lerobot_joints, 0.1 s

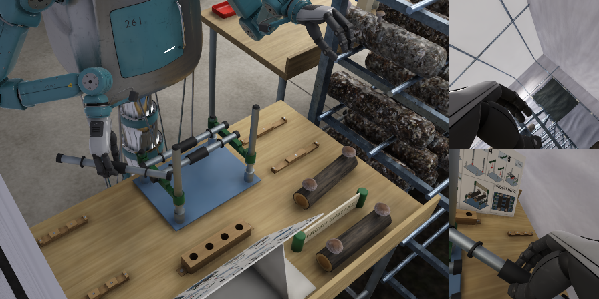R joints -15 35 -39 140 -20 -99 95, 254 -218 168, 8 16 -98, 68 -73 -6, 25, tips 15 26 124, 24 66 126, 7 66 126. L joints 16 29 -9 133 -3 -53 32, 525 255 481, 82 0 -57, -57 0 -82, 33, tips 15 -23 124, 24 -71 126, 7 -70 125. Torso joints 458. Base. Camera 1066 -538 1066, -54 46 -70, 62 78 3
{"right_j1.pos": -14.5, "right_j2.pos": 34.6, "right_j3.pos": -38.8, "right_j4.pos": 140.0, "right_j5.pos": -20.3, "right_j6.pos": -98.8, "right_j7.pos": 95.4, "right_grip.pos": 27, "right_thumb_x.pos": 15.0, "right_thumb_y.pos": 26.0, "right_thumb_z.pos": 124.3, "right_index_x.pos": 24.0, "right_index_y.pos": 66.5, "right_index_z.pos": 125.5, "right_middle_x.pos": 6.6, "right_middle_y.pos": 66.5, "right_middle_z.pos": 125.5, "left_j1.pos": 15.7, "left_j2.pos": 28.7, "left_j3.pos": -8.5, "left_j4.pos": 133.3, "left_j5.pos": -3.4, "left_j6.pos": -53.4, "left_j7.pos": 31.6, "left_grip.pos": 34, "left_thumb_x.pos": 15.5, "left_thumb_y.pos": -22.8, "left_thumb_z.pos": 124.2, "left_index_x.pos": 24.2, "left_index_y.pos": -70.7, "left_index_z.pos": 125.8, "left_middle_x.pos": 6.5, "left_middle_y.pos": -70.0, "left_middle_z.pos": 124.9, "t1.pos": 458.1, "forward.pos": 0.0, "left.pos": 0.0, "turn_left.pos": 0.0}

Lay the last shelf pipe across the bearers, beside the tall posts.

{"right_j1.pos": -11.0, "right_j2.pos": 32.8, "right_j3.pos": -42.9, "right_j4.pos": 140.3, "right_j5.pos": -18.1, "right_j6.pos": -97.0, "right_j7.pos": 88.9, "right_grip.pos": 11, "right_thumb_x.pos": 15.0, "right_thumb_y.pos": 36.0, "right_thumb_z.pos": 122.2, "right_index_x.pos": 23.5, "right_index_y.pos": 62.1, "right_index_z.pos": 124.4, "right_middle_x.pos": 6.3, "right_middle_y.pos": 60.8, "right_middle_z.pos": 123.7, "left_j1.pos": 15.7, "left_j2.pos": 28.7, "left_j3.pos": -8.5, "left_j4.pos": 133.3, "left_j5.pos": -3.4, "left_j6.pos": -53.4, "left_j7.pos": 31.6, "left_grip.pos": 34, "left_thumb_x.pos": 15.4, "left_thumb_y.pos": -22.7, "left_thumb_z.pos": 124.2, "left_index_x.pos": 24.2, "left_index_y.pos": -70.8, "left_index_z.pos": 125.8, "left_middle_x.pos": 6.5, "left_middle_y.pos": -70.1, "left_middle_z.pos": 124.9, "t1.pos": 458.1, "forward.pos": -0.2, "left.pos": -0.1, "turn_left.pos": 0.0}
